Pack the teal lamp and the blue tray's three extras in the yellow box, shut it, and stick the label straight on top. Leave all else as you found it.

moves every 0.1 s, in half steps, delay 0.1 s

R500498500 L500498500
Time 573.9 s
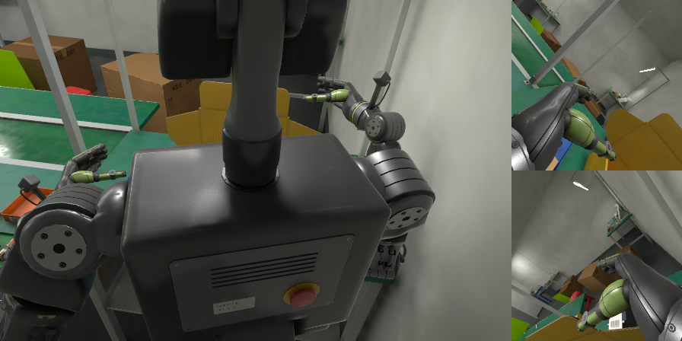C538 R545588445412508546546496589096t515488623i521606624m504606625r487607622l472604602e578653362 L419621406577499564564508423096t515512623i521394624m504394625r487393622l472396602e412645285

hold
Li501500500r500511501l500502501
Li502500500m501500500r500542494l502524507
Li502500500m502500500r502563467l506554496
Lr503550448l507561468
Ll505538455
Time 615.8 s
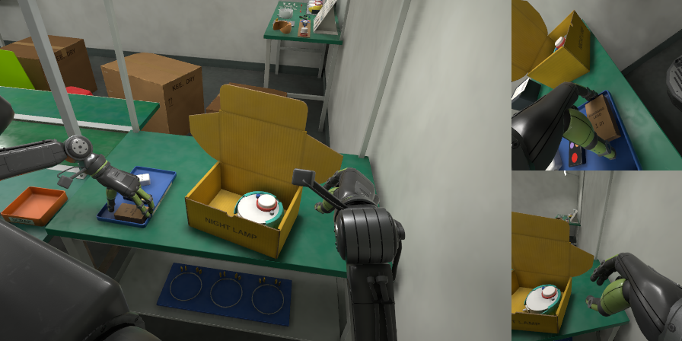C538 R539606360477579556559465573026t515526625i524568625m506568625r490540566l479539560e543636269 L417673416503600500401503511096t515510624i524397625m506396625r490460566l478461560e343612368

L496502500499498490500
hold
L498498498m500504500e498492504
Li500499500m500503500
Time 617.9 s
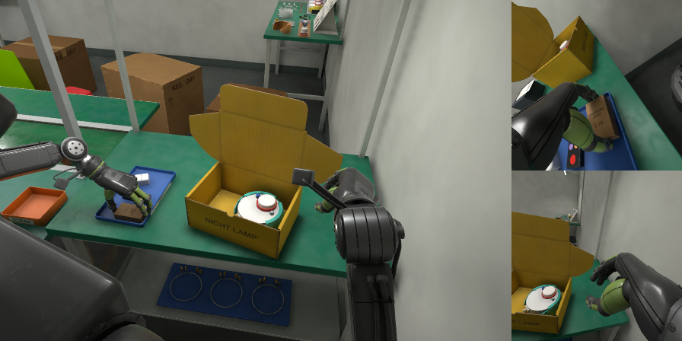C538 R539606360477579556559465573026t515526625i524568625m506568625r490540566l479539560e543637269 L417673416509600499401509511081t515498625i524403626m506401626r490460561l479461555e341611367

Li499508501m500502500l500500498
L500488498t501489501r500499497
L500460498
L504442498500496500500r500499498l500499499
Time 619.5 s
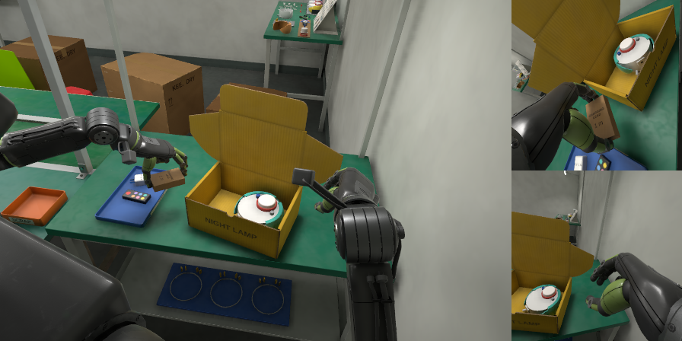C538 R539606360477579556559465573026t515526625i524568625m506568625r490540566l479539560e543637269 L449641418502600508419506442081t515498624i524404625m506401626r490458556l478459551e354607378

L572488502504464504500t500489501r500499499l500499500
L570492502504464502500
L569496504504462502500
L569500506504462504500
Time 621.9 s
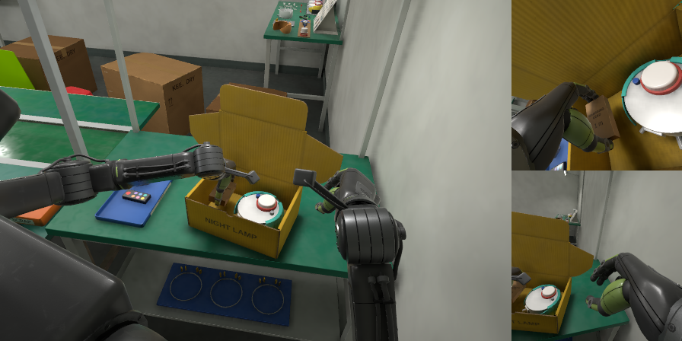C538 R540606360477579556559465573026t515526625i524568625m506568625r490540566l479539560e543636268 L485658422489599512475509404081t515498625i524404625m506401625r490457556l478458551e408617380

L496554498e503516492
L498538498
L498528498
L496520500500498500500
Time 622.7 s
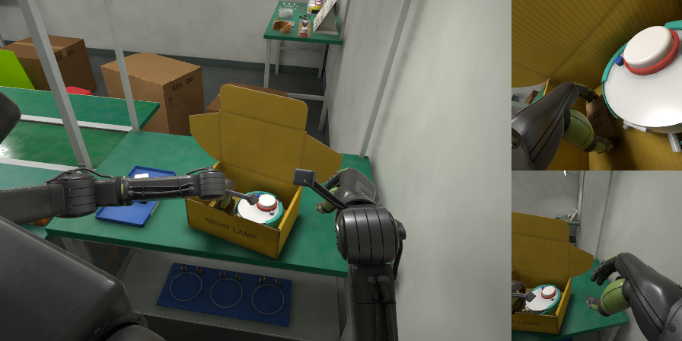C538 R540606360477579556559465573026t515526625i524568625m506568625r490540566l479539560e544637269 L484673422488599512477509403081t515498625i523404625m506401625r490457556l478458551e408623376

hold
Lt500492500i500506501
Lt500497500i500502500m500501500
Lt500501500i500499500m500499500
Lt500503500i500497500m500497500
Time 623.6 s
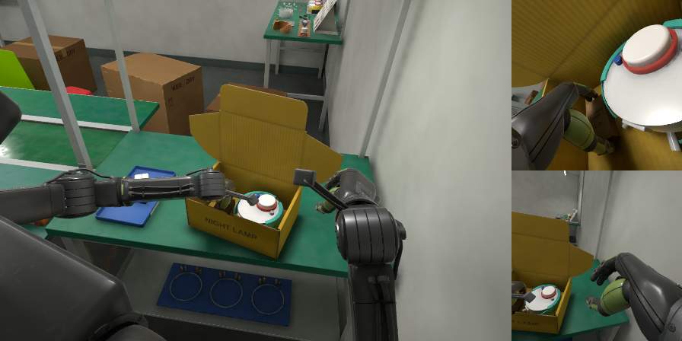C538 R540606360477579556559465573026t515526625i524568625m506568625r490540566l479539560e544637269 L484673422488599512477509403092t515505624i523398625m506396626r490458557l478459552e408624376

hold
Lr500500503
Lr500500502l501502503
Lr500500502
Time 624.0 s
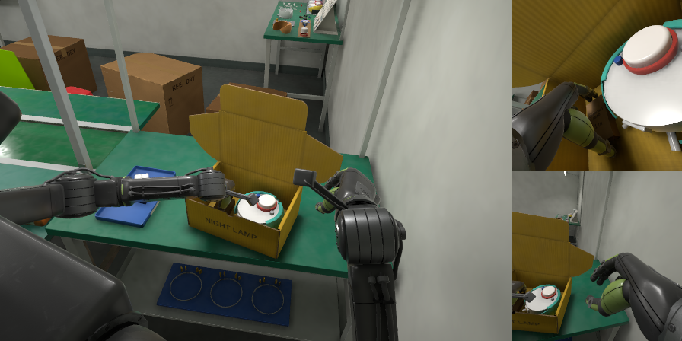C538 R540606360477579556559465573026t515526625i524568625m506568625r490540566l479539560e544637269 L484673422488599512477509403095t515508624i523398625m506398626r490459563l478460556e408624376

Ll501501503
Lr500500501
L498496500r500500501
L498484500
L498468498
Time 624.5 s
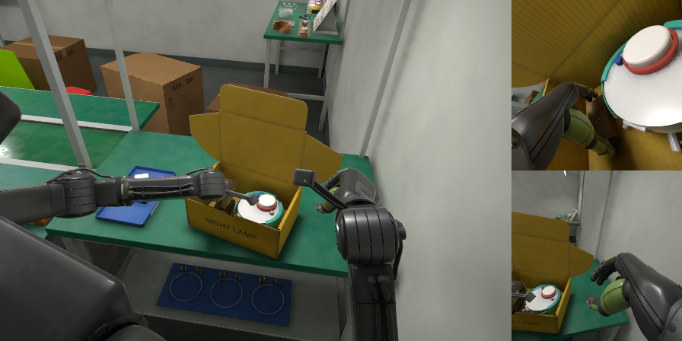C538 R540606360477579556559465573026t515526625i524568625m506568625r490540566l479539560e544637269 L484672422488599512477509403095t515508624i523398625m506398626r490460566l479461559e408623376

L496452498
L496440500500502500500
L492438501498514500500
L484442501496528500500e460472524
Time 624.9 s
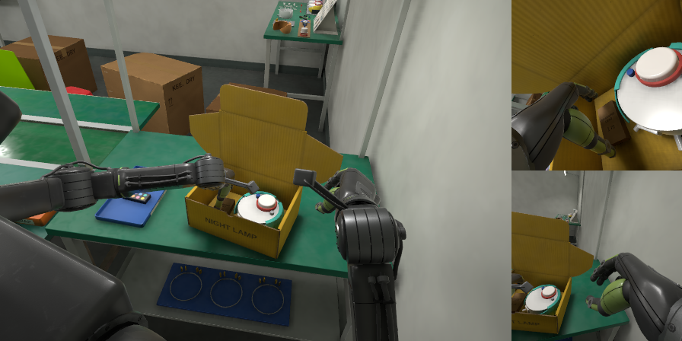C538 R540606360477579556559465573026t515526625i524568625m506568625r490540566l479539560e544637269 L484662422488599512475509404095t515508624i523398625m506398626r490460566l479461559e408621378

L470434505496534498500e442468527
L460422505496536498500e436464528
L452416506496536500500e432462524
L444416507496536500500e429460518
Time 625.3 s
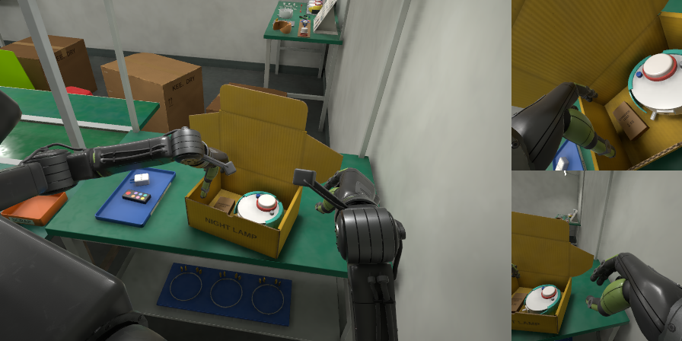C538 R539606360477579556559465573026t515526625i524568625m506568625r490540566l479539560e543637269 L477647423491599512451506413095t515508624i523398625m506398626r490460566l479461559e396614384

L439420509496536500500
L433428512496536500500
L431442514496536498500
L429456514496536498500
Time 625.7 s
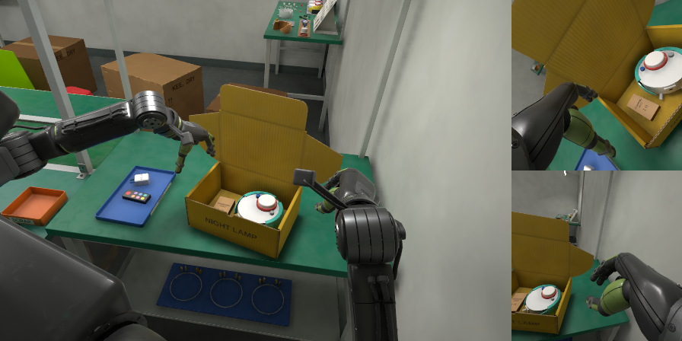C538 R539606360477579556559465573026t515526625i524568625m506568625r490540566l479539560e543636268 L464631425494599511429504430095t515508624i523398625m506398626r490460566l479461559e380605387

L427474516496536500500
L425490516496536500500
L425510516498534500500
L427524516498536500500
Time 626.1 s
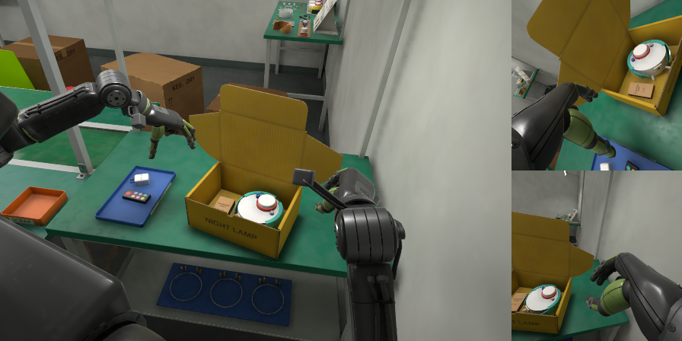C538 R539606360477579556559465573026t515526625i524568625m506568625r490540566l479539560e543636268 L448626429497599510413502451095t515508624i523398625m506398626r490460566l479461559e364601384

L429540516498536500500
L431550516498536500500
L433558514498536500500
L437562513500536500500
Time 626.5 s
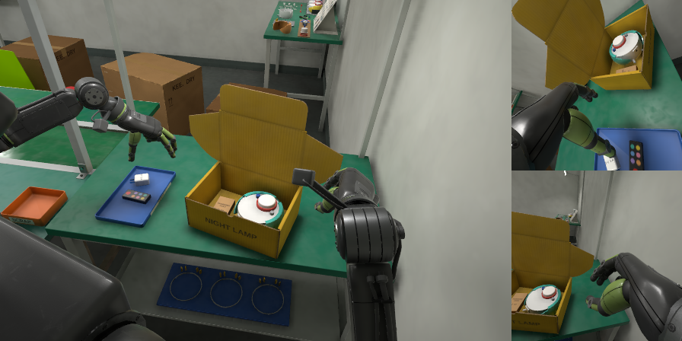C538 R539606360477579556559465573026t515526625i524568625m506568625r490540566l479539560e543636268 L433636433499600509403501476095t515508624i523398625m506398626r490460566l479461559e354603379

L441562513500536500500
L447560511500536500500
L455554508500538502500
L462550505500536502500
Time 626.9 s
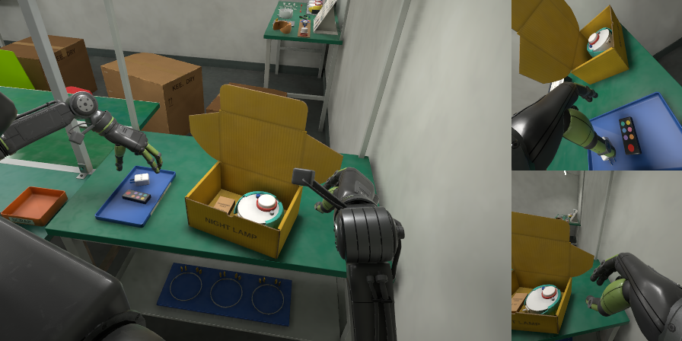C538 R539606360477579556559465573026t515526625i524568625m506568625r490540566l479539560e543636268 L422648436502600508400502500095t515508624i523398625m506398626r490460566l479461559e351606377

L476554502502530502500
L488554501502524502500
L496532500500514500500
L498508498500506500500
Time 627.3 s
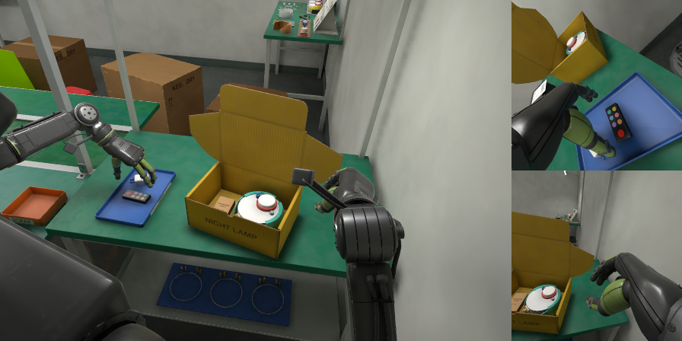C538 R539606360477579556559465573026t515526625i524568625m506568625r490540566l479539560e543636268 L416662437502600508403501524095t515508624i523398625m506398626r490460566l479461559e356610377

hold
L500496498
L500500498
L499524490502502502500e498502498
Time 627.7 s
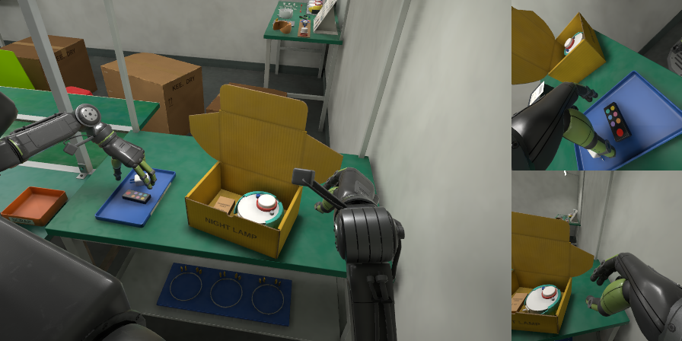C538 R539605360477579556559465573026t515526625i524568625m506568625r490540566l479539560e543636268 L416662437503600508403501526095t515508624i523398625m506398626r490460566l479461559e357611378

L499546484
L499544488502502500500
L499536494
L500528498
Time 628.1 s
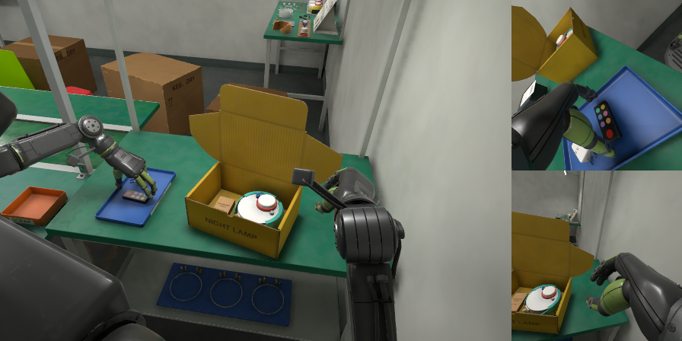C538 R539606360477579556559465573026t515526625i524568625m506568625r490540566l479539560e543636268 L416671435502600509404500527095t515508624i523398625m506398626r490460566l479461559e357613377

L500522498
L500510500
hold
L500498498
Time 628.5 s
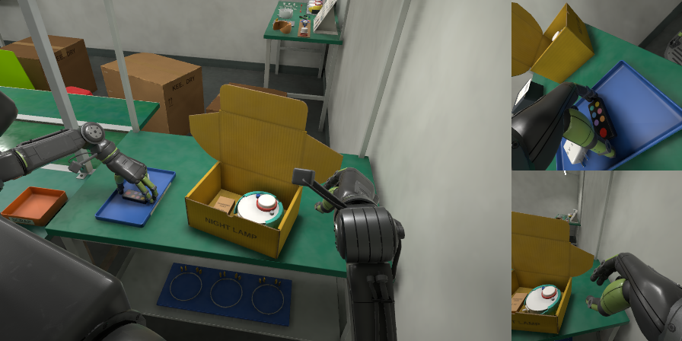C538 R539606360477579556559465573026t515526625i524568625m506568625r490540566l479539560e543636268 L416675436502600509404500527095t515508624i523398625m506398625r490460566l479461559e358615376

hold
Lt500495500i500506500m500504500
hold
Lt500495500i500505500m500505500
Lt500495500i500505500m500505500
Lt500495500i500505500m500505500
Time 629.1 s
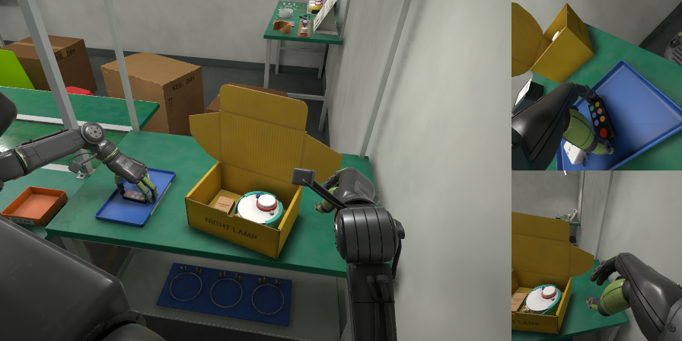C538 R539606360477579556559465573026t515526625i524568625m506568625r490540566l479539560e543636268 L416675436502600509404500527086t515504624i523403625m506401625r490460566l479461559e358615376

Lt500495500i501506500m500505500
Lt500501500i501500500m500505500
L500498498t500496501i500502501m500501500
Lt500490501i500504501m500502500r500500498l500499499
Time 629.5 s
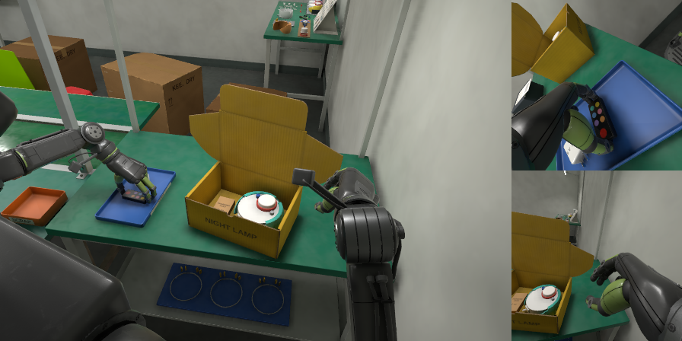C538 R539606360477579556559465573026t515526625i524568625m506568625r490540566l479539560e543636268 L416675436502600509404500527079t515501624i524406625m506406625r490460566l479461559e358615376

Lt501485501i499507501m500503500r500500497l501500497
Lm500505500l501500497
Lm500506500r500500497l501500497
Lr500500497
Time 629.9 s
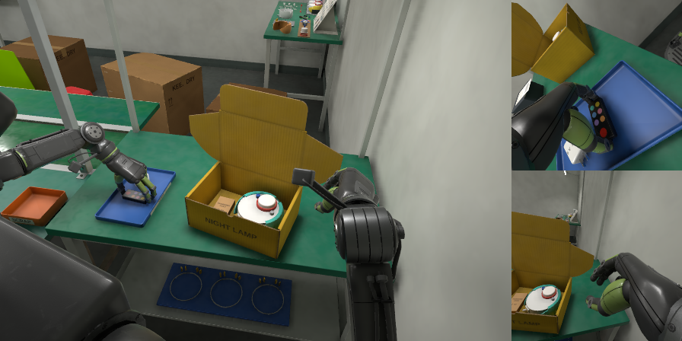C538 R539606360477579556559465573026t515526625i524568625m506568625r490540566l479539560e543636268 L416675436502600509404500527078t515499625i523406626m506406625r490460564l479461557e358615376

Ll500500498
Lr500500497l500500498
L500494498
L500470498r500499497l500499498
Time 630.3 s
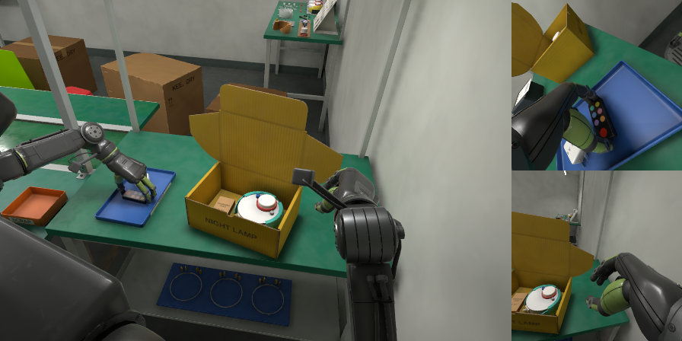C538 R539606360477579556559465573026t515526625i524568625m506568625r490540566l479539560e543636268 L416675435502600509404500527077t515499625i523407626m506406625r490460560l479461554e358615376

L502444500500498502500
L510438499500484502500
L522442494500470500500r500499498l500499499
L541440488500464500500
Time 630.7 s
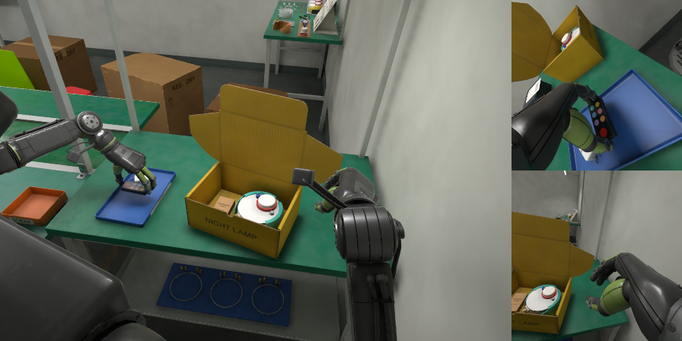C538 R539606360477579556559465573026t515526625i524568625m506568625r490540566l479539560e543636268 L417665436501600509402499519077t515499625i523407626m506406625r490459558l479460552e355612376

L557436487500464500500
L569436486500464500500t500488501r500499499l500499499
L579440483498464500500e518482519
L587446482500462500500
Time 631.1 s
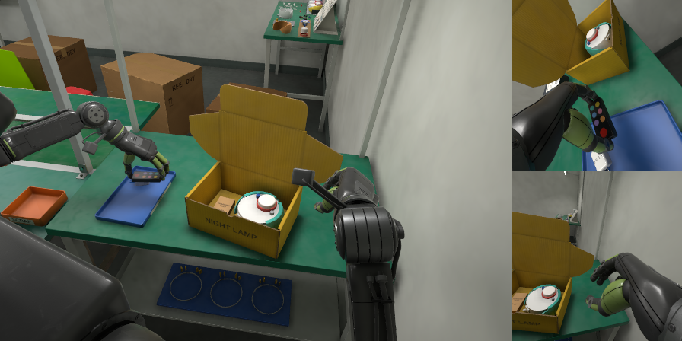C538 R539606360477579556559465573026t515526625i524568625m506568625r490540566l479539560e543636268 L430651433498600509400499492077t515499625i523407626m506406625r490458556l478458551e353608377

L587452482500462500500
L589462480500464500500
L587472480500464500500
L585480481500462500500
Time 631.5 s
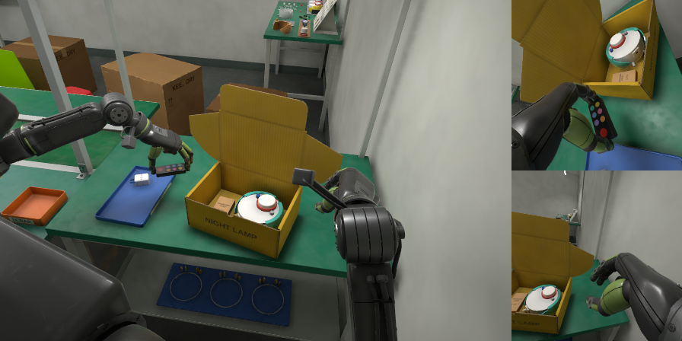C538 R539606360477579556559465573026t515526625i524568625m506568625r490540566l479539560e544637269 L449642429495600508406499465077t515499625i523407626m506406625r490458556l478458551e362606382

L581486483500462500500
L577494483500462500500
L571500484500462498500
L567504484500464498500
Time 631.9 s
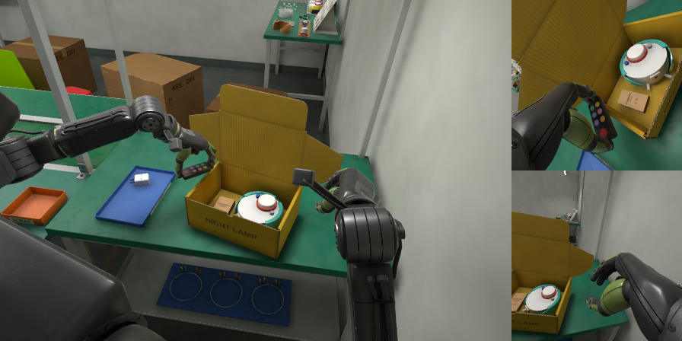C538 R539606360477579556559465573026t515526625i524568625m506568625r490540566l479539560e544637269 L467640426494600506420499440077t515499625i523407626m506406625r490458556l478458551e377608386

R498498498 L563506487500464500500
L559506487502462500500
L553508487502466500500
L531504491500480500500
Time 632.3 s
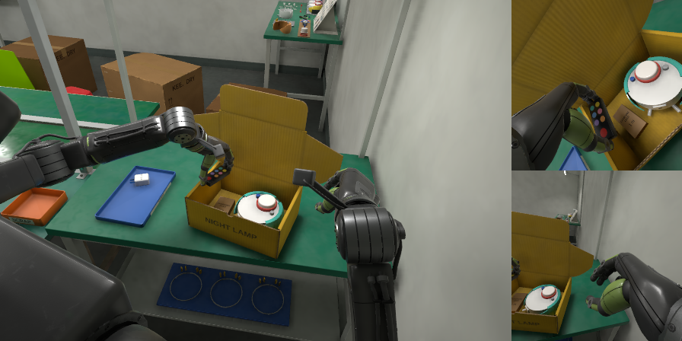C538 R540606360477579556559465573026t515526625i524568625m506568625r490540566l479539560e544637269 L481642423493600505440500420077t515499625i523407626m506406625r490458556l478458551e394610386

L508500495500492500500
L496498498
hold
hold
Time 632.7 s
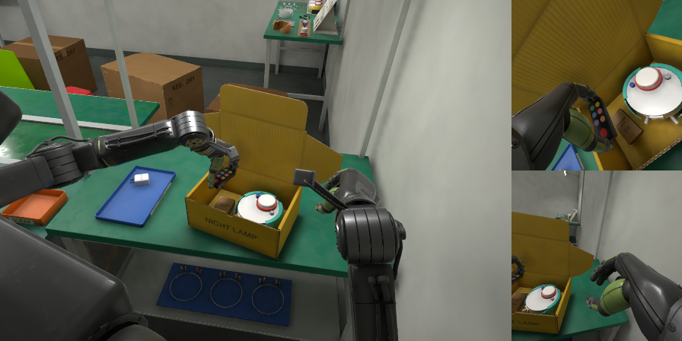C538 R539606360477579556559465573026t515526625i524568625m506568625r490540566l479539560e544637269 L484643422492600505445500416077t515499625i523407626m506406625r490458556l478458551e400610385

hold
L498546500
L498590500e495534484
L496596498500502500500
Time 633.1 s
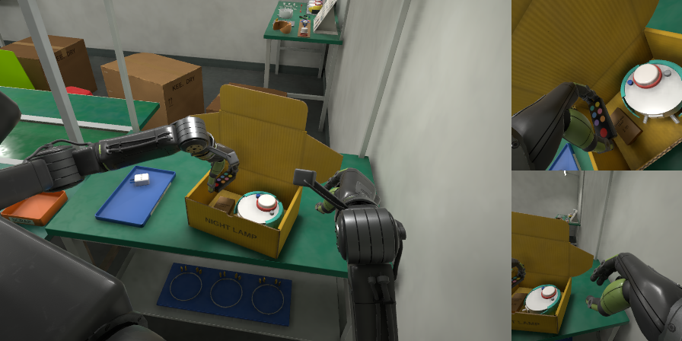C538 R540606360477579556559465573026t515526625i524568625m506568625r490540566l479539560e544637269 L484650422492600504445499416077t515499625i523407626m506406625r490458556l478458551e400612384

L496576500502502500500
L498558498
L498538498
L498526500
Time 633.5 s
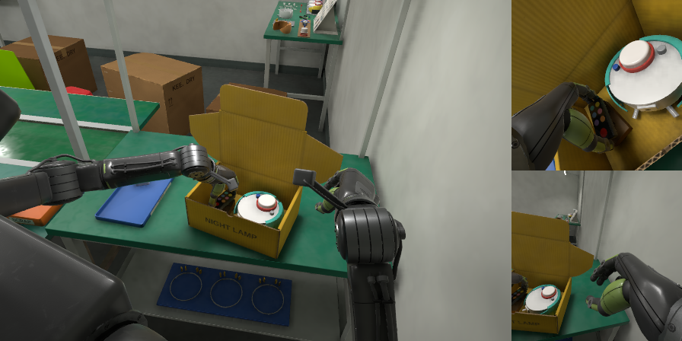C538 R540606360477579556559465573026t515526625i524568625m506568625r490540566l479539560e543637268 L484666423492600505444500417077t515499625i523407626m506406625r490458556l478458551e399619381

L498520498
L498510500
L496502500
hold
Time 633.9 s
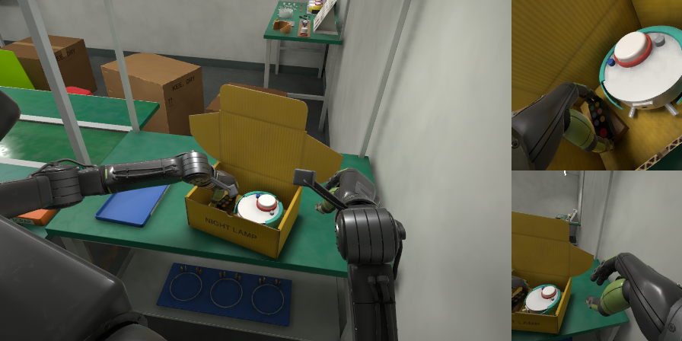C538 R540606360477579556559465573026t515526625i524568625m506568625r490540566l479539560e543637268 L484670423492600505444500417077t515499625i523407626m506406625r490458556l478458551e399621380

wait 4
L496498500
hold
hold
hold
Lt500494500i500503500m500503500
Lt500499500i500500501m500501500
Lt500502500i500498500m500498500
Lt500504500i500496500m500496500
Lm500496500
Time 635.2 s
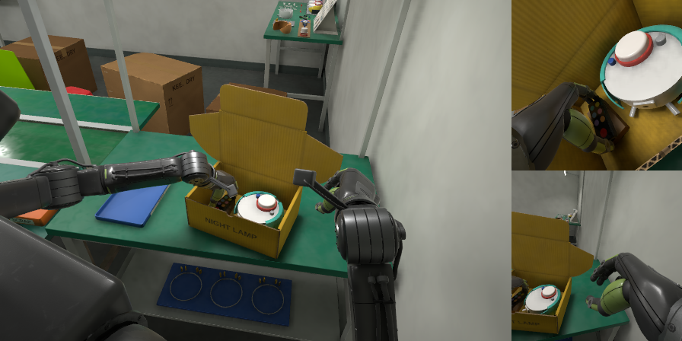C538 R540606360477579556559465573026t515526625i524568625m506568625r490540566l479539560e543636268 L484670423492600505444500417080t515501625i523405626m506405625r490458556l478458551e399621380

hold
Li500499500m500498500r500501502l500501502
Lt500501500i500499500r500501503l500501503
Lr500502507l501502506
Lt500501500l500501504
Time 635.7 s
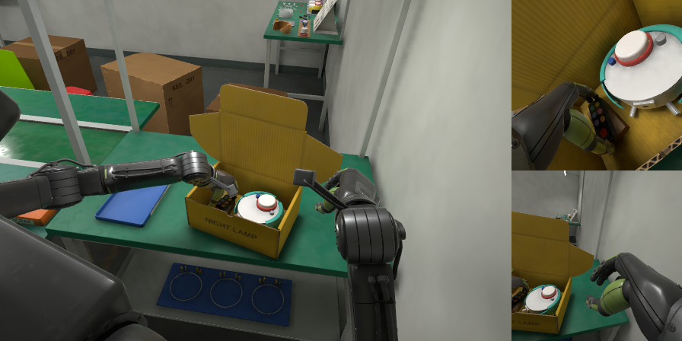C538 R540606360477579556559465573026t515526625i524568625m506568625r490540566l479539560e543636268 L483670423492600505444500417088t515504625i524401626m506401625r490459558l478459552e399621380

Lt500501500
Lr500499503l500500502
Lr500500502
Lr500500502l501501503
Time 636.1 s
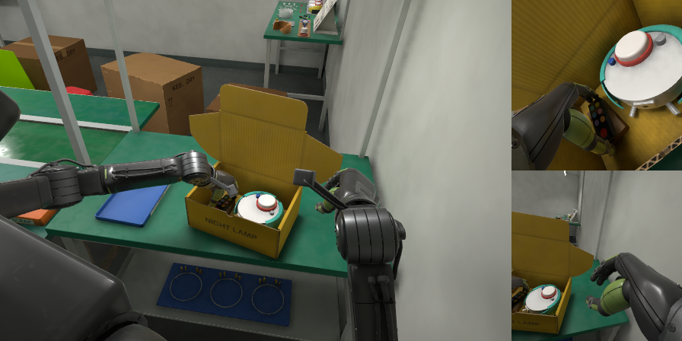C538 R540606360477579556559465573026t515526625i524568625m506568625r490540566l479539560e543636268 L484670423492600505444500417090t515506624i524401626m506401625r490459564l478460557e399621380

L498490498
L498476498
L498458500r500500501
L498442500
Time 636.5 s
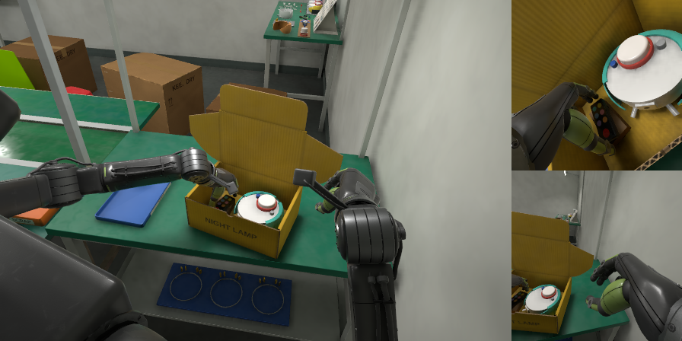C538 R540606360477579556559465573026t515526625i524568625m506568625r490540566l479539560e543636268 L484666423492600505444500417090t515506624i524401626m506401625r490460566l479461560e399620380

L498448500
L498472498
L498492498
hold
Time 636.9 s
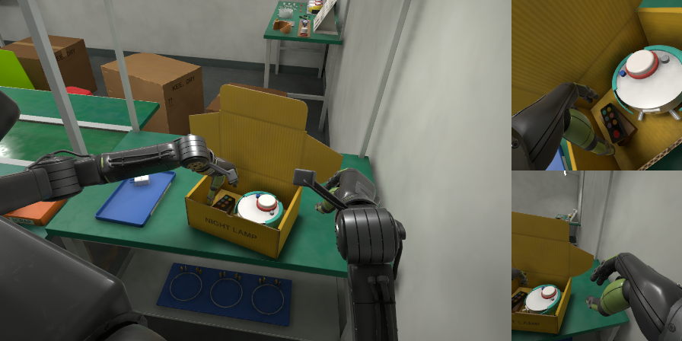C538 R540606360477579556559465573026t515526625i524568625m506568625r490540566l479539560e543636268 L484658423492600505444500417090t515506624i524401626m506401625r490460566l479461560e399617382

hold
L480464496504488498500t500488500i500511500m500511500e487486509
L461428495508474495500
L442416503508472495500t500490500i500510500m500511500
L429426512506474497500t500491500i500510500m500511500
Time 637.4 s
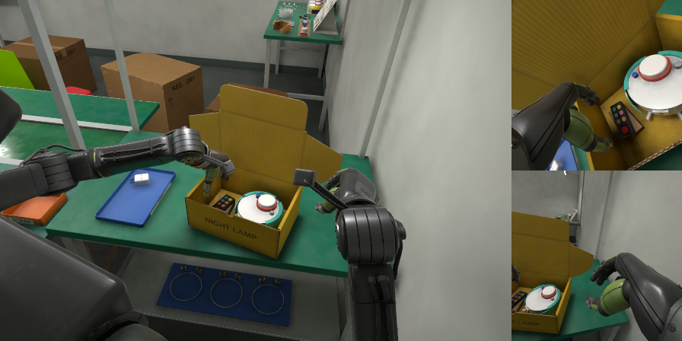C538 R540606360477579556559465573026t515526625i524568625m506568625r490540566l479539560e543637268 L479649423494599508455504411069t515495625i524411626m506411626r490460566l479461560e396614383

L418440525504474498500t500498500i500501500m500502500
L415456535502476498500t500494500i500502500m500503500r500500498l500500498
L412472546502476498500t500498500i500504500m500504500r499500500l501500500e444484503
L410488550500476498500t500497500i500504500l500500501e444486499
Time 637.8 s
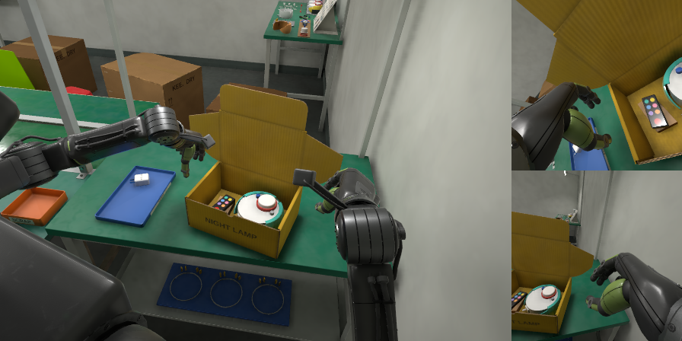C538 R539606360477579556559465573026t515526625i524568625m506568625r490540566l479539560e543637268 L461637429494599510472508404058t515489625i524416626m506417626r490460565l479461559e385611385

L410502554500478500500t500497500i500504500r500500501l500500501e447492494
L412514554500478500500t500496499i500501499m500502499e453498492
L416524553498478498500t500499500m500500499e459500491
L418530551498476498500
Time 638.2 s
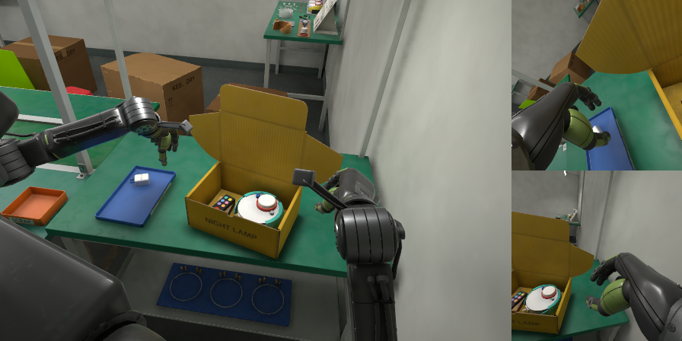C538 R539606360477579556559465573026t515526625i524568625m506568625r490540566l479539560e543637268 L444638440494599508487508401050t515486625i523421626m506421625r490460566l479461560e373609384

L418538547498476500500t500501500m500499500
L419544543496474500500
L425548535494470501500
L434552526494468503500
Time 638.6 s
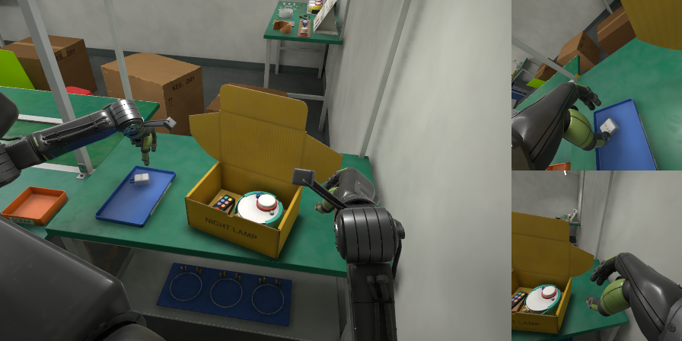C538 R539606360477579556559465573026t515526625i524568625m506568625r490540566l479539560e543637269 L424648452493600503509504401050t515486624i524420625m506421625r490460566l479461560e366610382

L455556514494472503500
L476556504494478503500
L492534499498488502500
L498510498
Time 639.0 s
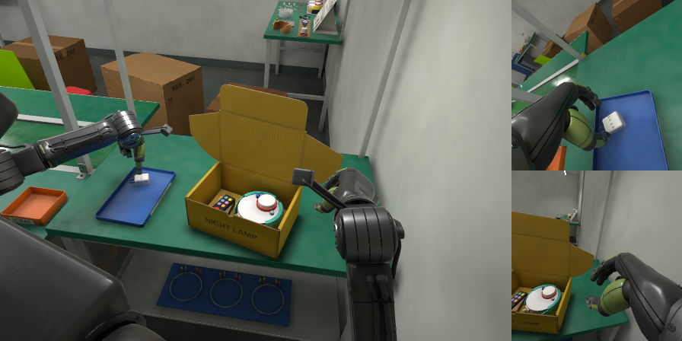C538 R539606360477579556559465573026t515526625i524568625m506568625r490540566l479539560e543637269 L415660455492600497528500404050t515486624i524420625m506421625r490460566l479461560e368614381

hold
L500498498500500500500
hold
L500502498
L498522498e500502498
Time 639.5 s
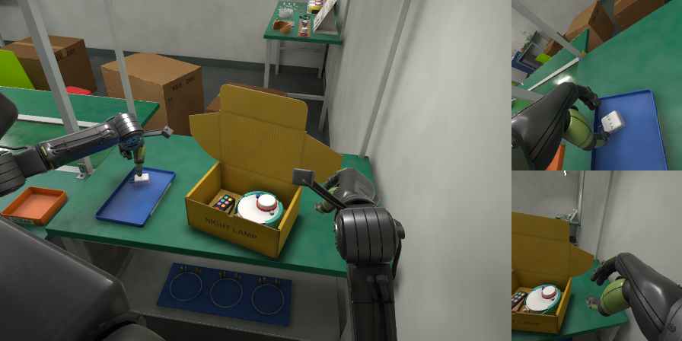C538 R539606360477579556559465573026t515526625i524568625m506568625r490540566l479539560e543637268 L415661455492600497529500404050t515486624i524420625m506421625r490460566l479461560e368614381

L496546496
L496546498500502500500
L498536498
L498528498
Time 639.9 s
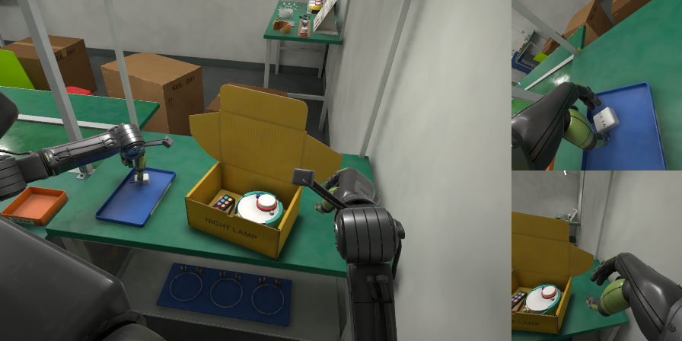C538 R539606360477579556559465573026t515526625i524568625m506568625r490540566l479539560e543637268 L415670455491600497528500404050t515486624i524420625m506421625r490460566l479461560e369616380

L498522496
L500510496
L500502498
hold
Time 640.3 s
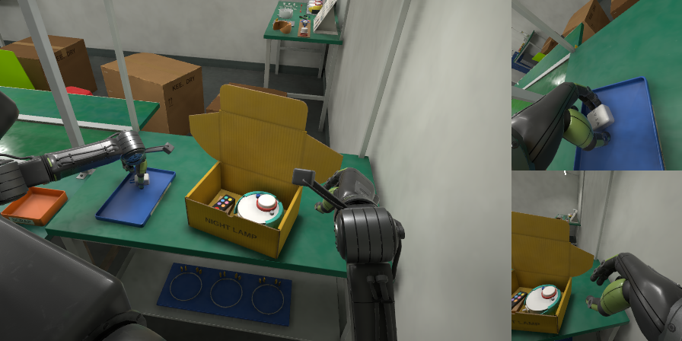C538 R539606360477579556559465573026t515526625i524568625m506568625r490540566l479539560e543637268 L415674454491600497527500404050t515486624i524420625m506421625r490460566l479461560e369618379

hold
hold
hold
L500496498
L502496498
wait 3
Lt500495500i500504500m500504500
hold
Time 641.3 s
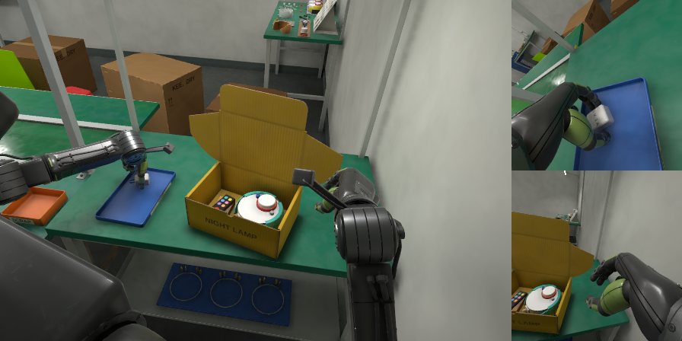C538 R539606360477579556559465573026t515526625i524568625m506568625r490540566l479539560e543637268 L415674454491600497528500404050t515486624i524420625m506421625r490460566l479461560e369618379

Lt500495500i500504500m500504500
Lt500496500i500504500m500504500
Lt500496500i500504501m500504501
Lt500496500i500504501m500504501
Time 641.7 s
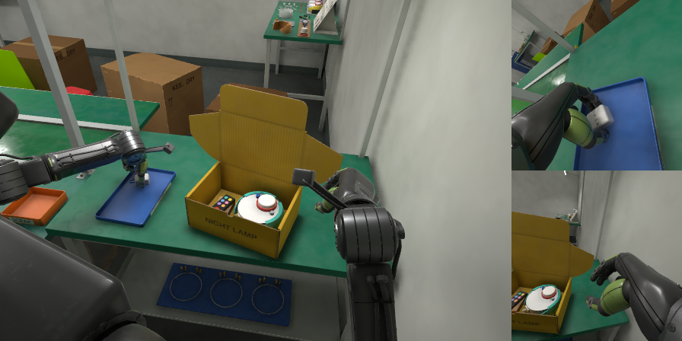C538 R539606360477579556559465573026t515526625i524568625m506568625r490540566l479539560e543637268 L415674454491600497528500404040t515480624i524425625m506426625r490460566l479461560e369618379

Lt500496500i500504500m500505500
Lt500496500i500506500m500506500
Lt500499500i500502500m500501500
Lt500495499i500502499m500502499r500500499l500500499
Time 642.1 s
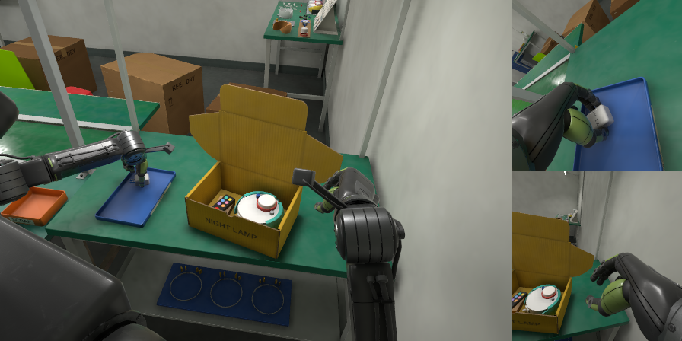C538 R539606360477579556559465573026t515526625i524568625m506568625r490540566l479539560e543637268 L415674454491600497528500404033t515478625i524430626m506430626r490460566l479461560e369618379

Lt500489498i500504499m500504498r500500497l500500498
Lt501487497i499506499m500506498l501500497
Lr500500497
Lt501487497i499507498m500507498r500500497l501499497
Lr500500497
Lr500500497l500500498
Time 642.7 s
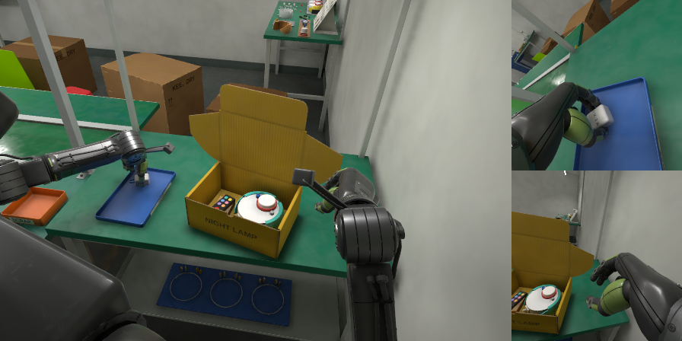C538 R539606360477579556559465573026t515526625i524568625m506568625r490540566l479539560e543637268 L415674454491600497528500404031t515477624i524431625m506430626r490460562l479460556e369618379

Lr500500497l500500498
L500482498
L500454498r500499498l500499498
L515432493500508498500
